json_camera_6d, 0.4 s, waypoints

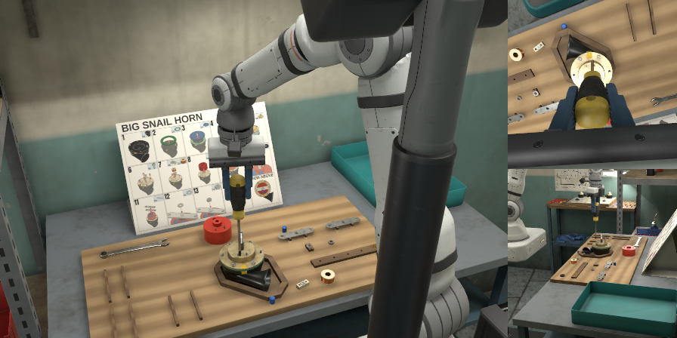R -33 50 1093, 2 88 47, -100 6 -8, 31. Base. Camera 1704, -1 -87 -50
{"arm": {"position": [-0.033, 0.050, 1.093], "rotation": [0.098, 0.468, -0.878, -0.995, 0.061, -0.079], "gripper": 0.031}, "base": [0.000, 0.000, 0.000]}

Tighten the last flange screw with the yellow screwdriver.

{"arm": {"position": [-0.023, 0.048, 1.094], "rotation": [0.860, 0.220, -0.461, -0.510, 0.431, -0.745], "gripper": 0.022}, "base": [0.000, 0.000, 0.000]}
